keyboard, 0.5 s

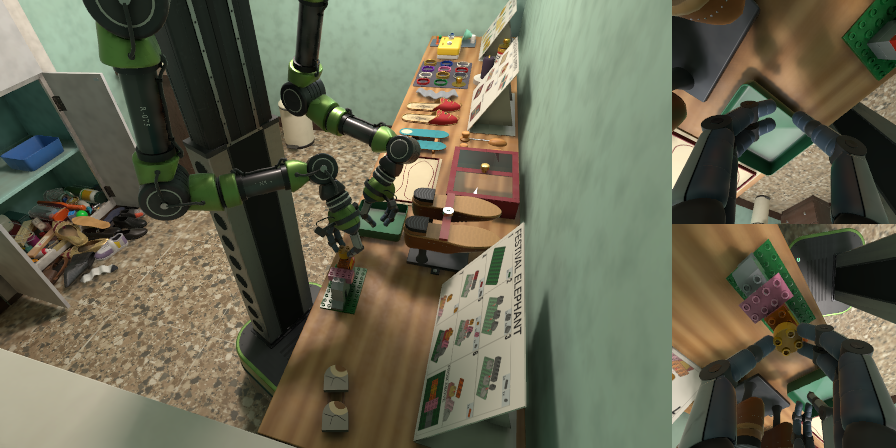R -33 740 734, -3 100 3, -70 -4 71, 21, tips 0 -17 144, 12 22 146, -12 21 147. L 67 777 882, 0 100 0, -95 0 -31, 18, tips 0 18 145, 12 -17 146, -12 -16 146. Base. Camera 869, -5 66 75, 100 8 0

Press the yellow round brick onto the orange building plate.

R> f5 x15 thumb 0 -9 6 index 0 7 3 middle 0 6 3
